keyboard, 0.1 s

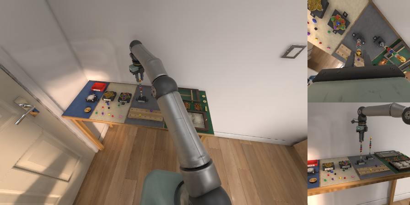R -98 524 671, 0 100 0, 79 0 61, 25. Camera 742, 0 76 66, 100 0 0

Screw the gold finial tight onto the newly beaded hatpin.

-
